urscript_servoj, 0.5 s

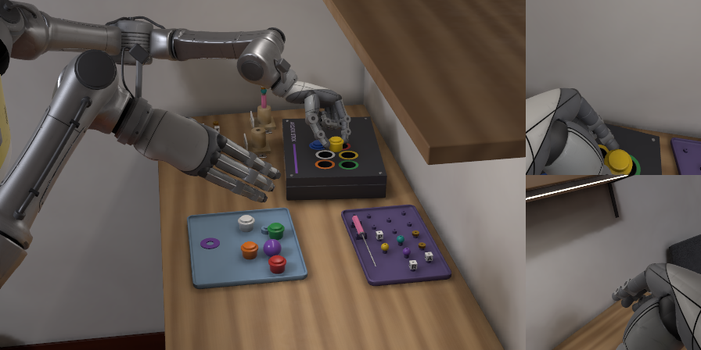R joints 20 77 17 132 -122 88 -72, 534 -350 1123, 60 45 -66, 61 -79 2, 104, tips 9 -10 133, 25 112 135, 7 113 135, -11 113 131. L joints 45 53 -38 82 -125 46 -110, 767 229 872, 24 -59 -77, -91 -42 3, 17, tips 15 -26 134, 16 -71 136, 7 -48 69, -11 -46 61. Torso joints 658. Base. Camera 488 -1433 1680, 6 88 -47, 100 -9 -2
servoj([0.3485, 1.3401, 0.3044, 2.3058, -2.1245, 1.5290, -1.2608]) # right
rq_move(0) # right
set_thumb([0.009, -0.010, 0.133]) # right
set_index([0.025, 0.112, 0.135]) # right
set_middle([0.007, 0.113, 0.135]) # right
set_ring([-0.011, 0.113, 0.131]) # right
servoj([0.7929, 0.9287, -0.6546, 1.4334, -2.1761, 0.8040, -1.9122]) # left
rq_move(213) # left
set_thumb([0.015, -0.026, 0.134]) # left
set_index([0.016, -0.071, 0.136]) # left
set_middle([0.007, -0.048, 0.069]) # left
set_ring([-0.011, -0.046, 0.061]) # left
set_torso([0.658])
set_base([0.000, 0.000, 0.0000])

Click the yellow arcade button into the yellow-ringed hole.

servoj([0.3472, 1.3403, 0.3059, 2.3061, -2.1239, 1.5288, -1.2611]) # right
servoj([0.8097, 0.8989, -0.6652, 1.2686, -2.1136, 0.7329, -2.0248]) # left
rq_move(251) # left
set_thumb([0.015, -0.035, 0.132]) # left
set_index([0.017, -0.063, 0.134]) # left
set_base([0.000, 0.000, -0.0005])
